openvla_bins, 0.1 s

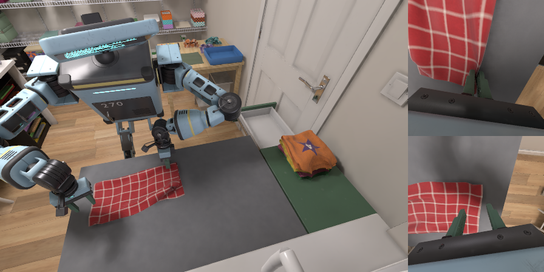R -451 260 713, 0 69 72, -85 38 -37, 47. L -178 143 928, 4 82 57, -21 -55 81, 8. Base. Camera 1553, 0 -69 -73

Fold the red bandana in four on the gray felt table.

128 128 128 128 128 128 109 128 127 129 128 128 128 45 128 128 128
